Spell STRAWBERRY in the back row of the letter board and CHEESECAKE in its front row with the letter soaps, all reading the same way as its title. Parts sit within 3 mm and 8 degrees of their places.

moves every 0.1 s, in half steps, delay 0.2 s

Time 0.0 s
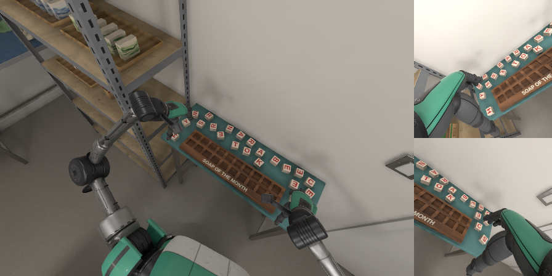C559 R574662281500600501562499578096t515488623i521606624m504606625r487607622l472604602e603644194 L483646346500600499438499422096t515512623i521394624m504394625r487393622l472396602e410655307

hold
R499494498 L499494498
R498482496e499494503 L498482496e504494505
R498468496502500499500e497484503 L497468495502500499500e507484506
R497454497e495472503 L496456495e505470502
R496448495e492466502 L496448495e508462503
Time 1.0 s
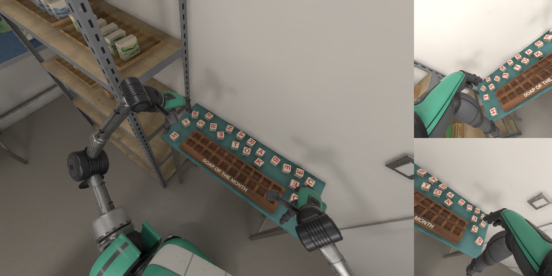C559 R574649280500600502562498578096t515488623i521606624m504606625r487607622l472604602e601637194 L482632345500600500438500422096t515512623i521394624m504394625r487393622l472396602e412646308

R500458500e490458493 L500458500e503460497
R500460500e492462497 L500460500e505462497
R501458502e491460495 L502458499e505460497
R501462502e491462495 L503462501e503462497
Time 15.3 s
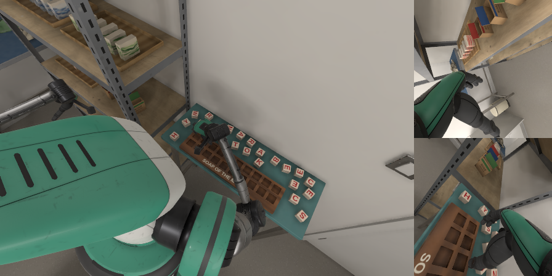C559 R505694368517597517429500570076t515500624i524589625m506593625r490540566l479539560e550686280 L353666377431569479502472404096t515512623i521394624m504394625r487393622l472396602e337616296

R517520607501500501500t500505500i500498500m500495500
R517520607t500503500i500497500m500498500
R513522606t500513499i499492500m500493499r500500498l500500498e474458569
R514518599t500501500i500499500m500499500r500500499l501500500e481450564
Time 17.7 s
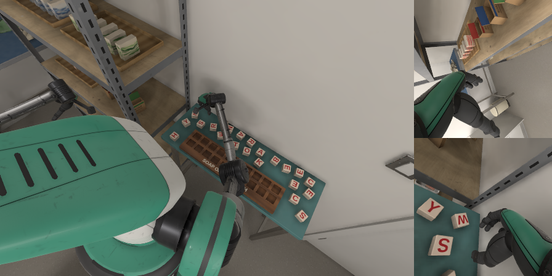C559 R507703416514599508451500587052t515514624i524580625m506581625r490540566l478539560e535669312 L353666377431569478502472404096t515512623i521394624m504394625r487393622l472396602e337616296

R456500506496560516500e472492512
R461500504498556514500e488482516
R468500505499550513500e495478517
R475512504500538511500e496484513
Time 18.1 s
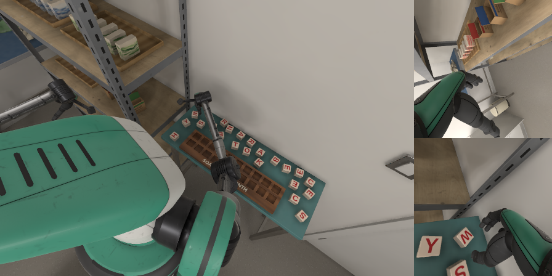C559 R498703417506600500491500600052t515514624i524580625m506581625r490540566l478539560e527670314 L353666377431569479502472404096t515512623i521394624m504394625r487393622l472396602e337616296

R483522503500526508500e499488507
R492528500e500494503
R497524500e504498501
R500516500500500500500e507496501
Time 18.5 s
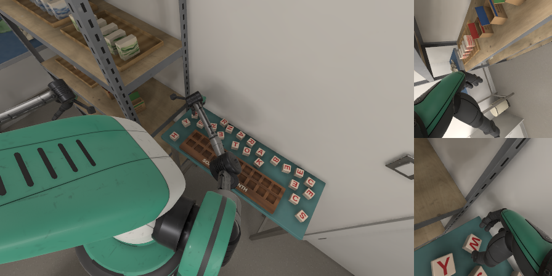C559 R493706418500600500516500599052t515514624i524580625m506581625r490540566l478539560e526666317 L353666377431569479502472404096t515512623i521394624m504394625r487393622l472396602e337616296

R501510499e507496501
R500504500e504496501
Re503498500
hold
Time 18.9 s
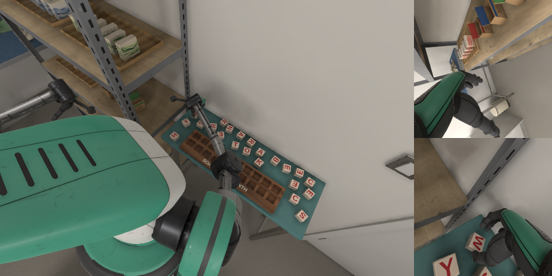C559 R493709418500600500516500599052t515514624i524580625m506581625r490540566l478539560e527665317 L353666377431569479502472404096t515512623i521394624m504394625r487393622l472396602e337616296

hold
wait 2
R503500494
R505502491500502500500
R505502491
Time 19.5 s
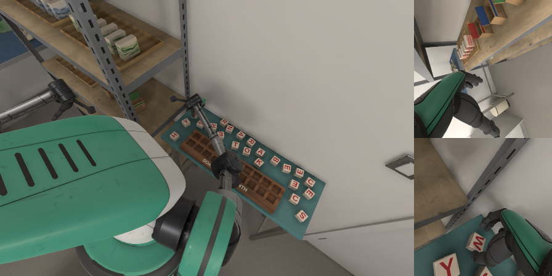C559 R493710418500600500516500599052t515514624i524580625m506581625r490540566l478539560e527665317 L353666377431569479502472404096t515512623i521394624m504394625r487393622l472396602e337616296

hold
hold
hold
R500512500t500505500i500495500m500495500
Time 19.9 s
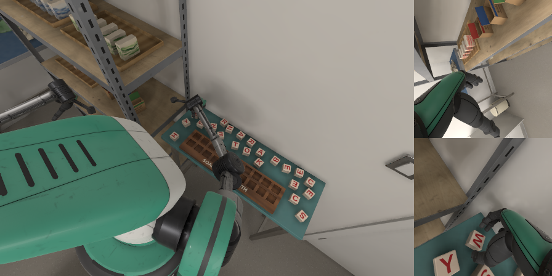C559 R493710417500600500517500599052t515514624i524580625m506581625r490540566l478539560e529666316 L353666377431569478502472404096t515512623i521394624m504394625r487393622l472396602e337616296

R500522500
R500520500t500505500i500495500m500495500
R499508501t500504500i500495500m501495500
R500502500t500504500i500495500m501495500
Rt500504500i500495500m500495500
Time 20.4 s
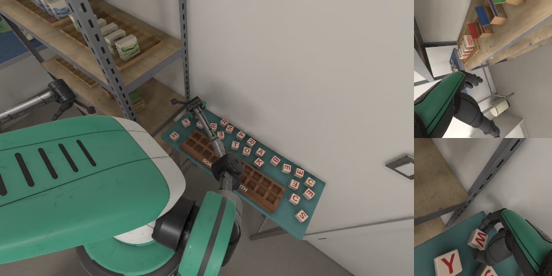C559 R493713417500600500517500599043t515518624i524576625m506576625r490540566l478539560e528667316 L353666377431569478502472404096t515512623i521394624m504394625r487393622l472396602e337616296

Rt500504500i500495500m500495500
Rt500504500i500495500m500495500
R500488500t500502500i500499500m500499500
R500474500t500508498i500497499m500497498r500501498l500500499
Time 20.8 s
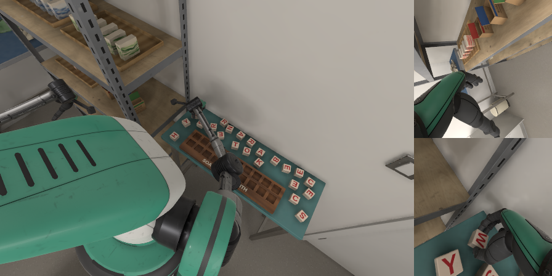C559 R493713417500600500517500599034t515521625i524570626m506570626r490540566l478539560e528667316 L353666377431569479502472404096t515512623i521394624m504394625r487393622l472396602e337616296

R500456500t501514497i499495499m499495498r500500497l501500497
R503448497500498500500t501515496i499493498m499494497
R509448484500492500500t501515497i499492498m500492498r500500497l501501497
R520458470500486500500m500492498r500500497l501501497
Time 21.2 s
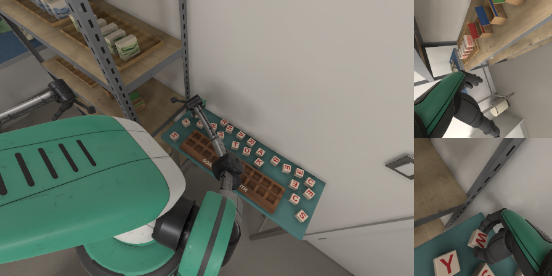C559 R493709417500600500517500599032t515522624i524569626m506570625r490540565l478539559e529666316 L353666377431569478502472404096t515512623i521394624m504394625r487393622l472396602e337616296

R538474448500476500500
R550488429500468500500r500500497l500500498
R560496416500462500500
R562500410500458500500r500501497l500500498e594514421
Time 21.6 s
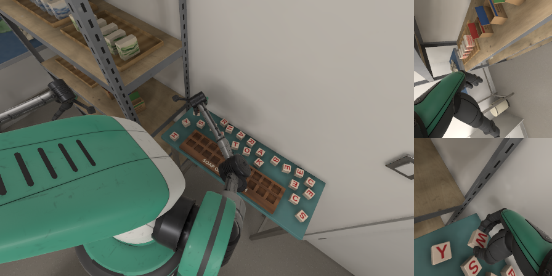C559 R497700411500600500507500600031t515523624i524569625m506569625r490540561l479540555e537667313 L353666377431569478502472404096t515512623i521394624m504394625r487393622l472396602e337616296

R562500408500456500500
R562500408500458500500
R561500409499458499500r499501498l500501499
R562500410497458500500
